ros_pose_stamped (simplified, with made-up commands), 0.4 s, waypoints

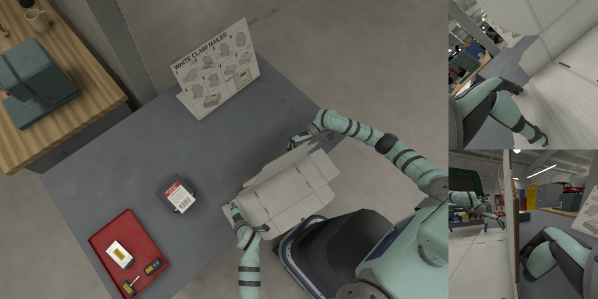R 534 -45 892, -44 60 -67, 71 69 15, 0, tips 17 37 68, 16 35 102, 5 37 62. L 512 290 813, 2 -14 -99, -99 15 -4, 81, tips 13 12 102, 18 -89 104, 3 -92 105. Base. Camera 462 416 1887, 27 -24 -93, -65 -76 0
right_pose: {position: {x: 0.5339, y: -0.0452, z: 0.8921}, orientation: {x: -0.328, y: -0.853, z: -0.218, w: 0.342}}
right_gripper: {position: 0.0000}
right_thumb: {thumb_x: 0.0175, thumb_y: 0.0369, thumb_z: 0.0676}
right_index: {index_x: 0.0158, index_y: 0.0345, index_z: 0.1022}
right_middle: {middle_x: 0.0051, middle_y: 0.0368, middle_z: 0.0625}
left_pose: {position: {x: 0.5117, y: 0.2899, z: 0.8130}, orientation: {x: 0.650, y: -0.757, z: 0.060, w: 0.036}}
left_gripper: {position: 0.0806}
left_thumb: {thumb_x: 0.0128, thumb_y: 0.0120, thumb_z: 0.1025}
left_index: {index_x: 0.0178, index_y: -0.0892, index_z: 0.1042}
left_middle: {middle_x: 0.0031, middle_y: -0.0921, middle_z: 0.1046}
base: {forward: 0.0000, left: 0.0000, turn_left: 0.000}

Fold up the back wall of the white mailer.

right_pose: {position: {x: 0.5603, y: -0.0726, z: 0.9259}, orientation: {x: -0.389, y: -0.810, z: -0.224, w: 0.377}}
right_thumb: {thumb_x: 0.0183, thumb_y: 0.0377, thumb_z: 0.0677}
right_index: {index_x: 0.0165, index_y: 0.0304, index_z: 0.0995}
right_middle: {middle_x: 0.0051, middle_y: 0.0368, middle_z: 0.0624}
left_pose: {position: {x: 0.5100, y: 0.2905, z: 0.8002}, orientation: {x: 0.654, y: -0.753, z: 0.054, w: 0.047}}
left_gripper: {position: 0.0722}
left_thumb: {thumb_x: 0.0162, thumb_y: -0.0071, thumb_z: 0.1070}
left_index: {index_x: 0.0178, index_y: -0.0890, index_z: 0.1043}
left_middle: {middle_x: 0.0015, middle_y: -0.0681, middle_z: 0.1066}
base: {forward: -0.0002, left: -0.0007, turn_left: 0.000}
